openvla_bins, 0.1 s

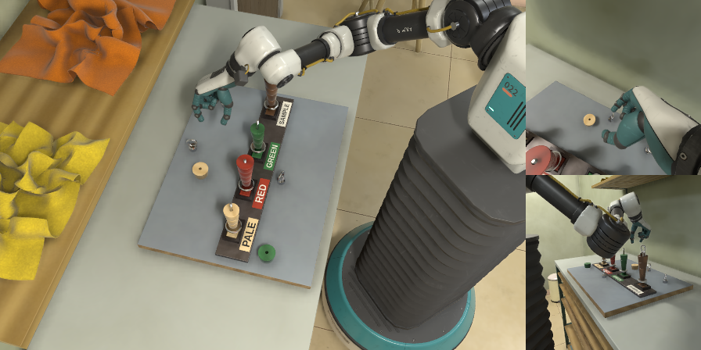R -123 -138 1203, -5 76 64, -98 -15 10, 25, tips 15 19 124, 15 75 126, 6 43 74, -10 40 66, -22 39 59. Base. Camera 1162, 0 -52 -86

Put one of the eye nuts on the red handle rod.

119 128 137 132 120 117 67 128 128 128 128 128 128 128 128 128 128 128 128 128 128 128 128 128 128
